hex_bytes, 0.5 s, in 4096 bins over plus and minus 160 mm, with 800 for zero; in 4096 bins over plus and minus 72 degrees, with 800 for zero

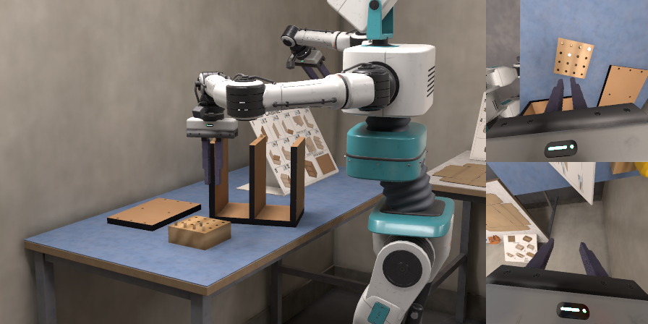R 315 278 2755, 54 71 44, -63 -1 78, 66. L -81 447 1876, 0 100 0, -97 0 23, 18. Base. Camera 605, 0 21 98, 100 0 0

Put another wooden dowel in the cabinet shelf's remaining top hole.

8008008008008008007C6BFE937B38800800800DBF800800800
